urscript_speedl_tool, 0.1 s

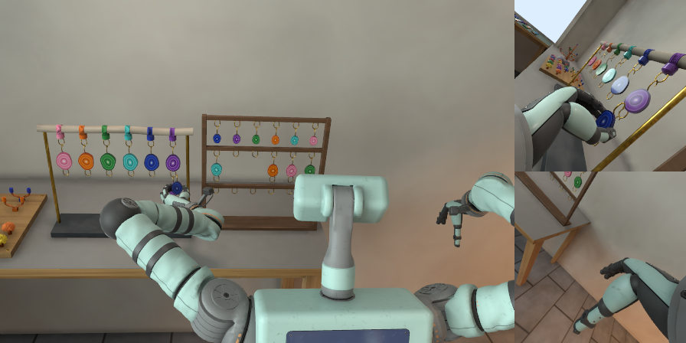R 530 683 1016, 0 100 0, -8 0 100, 81, tips 13 -10 103, 18 89 104, 3 90 105. L -201 727 1247, -7 0 100, 100 0 7, 28, tips 13 -18 105, 18 -58 105, 3 -59 105. Base. Camera 1707, 3 47 88, 100 -6 0

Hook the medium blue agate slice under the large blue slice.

speedl(in_tool([0.003, -0.001, -0.002, 0.00, 0.00, 0.00]), a=5) # right
rq_move(0) # right
set_thumb([0.000, 0.000, 0.000]) # right
set_index([0.000, 0.000, 0.000]) # right
set_middle([0.000, 0.000, 0.000]) # right
speedl(in_tool([-0.042, -0.180, 0.020, 0.00, 0.00, 0.00]), a=5) # left
rq_move(214) # left
set_thumb([0.000, 0.000, 0.000]) # left
set_index([0.000, 0.000, 0.000]) # left
set_middle([0.000, 0.000, 0.000]) # left
set_base([0.000, 0.000, 0.00])
